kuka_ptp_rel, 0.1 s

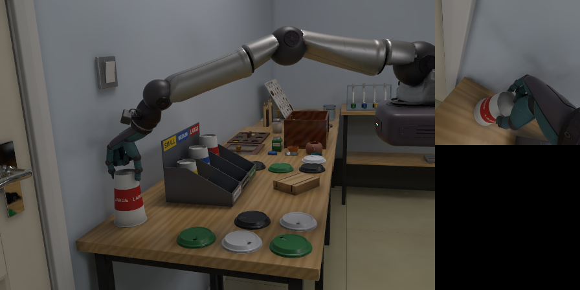R joints -21 80 21 29 -50 46 51, 784 307 130, 0 0 -100, 100 -8 0, 38, tips 15 9 124, 15 81 126, 6 43 71, -10 40 63, -21 39 56. Torso joints 762. Base. Camera 229 1168 427, 31 -92 -22, -95 -31 -5

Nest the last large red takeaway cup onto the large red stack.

PTP_REL {A1 0.02, A2 -1.10, A3 -0.13, A4 0.70, A5 0.15, A6 0.65, A7 0.42}
GRIP(22.9)
SET_thumb({thumb_x -0.9, thumb_y -2.2, thumb_z 0.0})
